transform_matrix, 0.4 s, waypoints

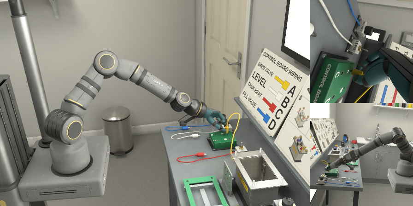R 648 119 51, 59 -52 -62, 65 76 -1, 6, tips 11 26 104, 14 51 106, 6 38 53. Base. Camera 355 -950 718, 2 90 -45, 100 -5 -6
matrix: -0.471 0.654 0.592 0.648 0.398 0.757 -0.518 0.119 -0.787 -0.008 -0.617 0.051; gripper: 0.006; thumb: 0.011 0.026 0.104; index: 0.014 0.051 0.106; middle: 0.006 0.038 0.053
base: 0.000 0.000 0.000

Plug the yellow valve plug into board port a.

matrix: -0.544 0.653 0.527 0.650 0.466 0.758 -0.457 0.118 -0.698 -0.003 -0.716 0.060; gripper: 0.012; thumb: 0.011 0.023 0.104; index: 0.014 0.056 0.106; middle: 0.005 0.037 0.055
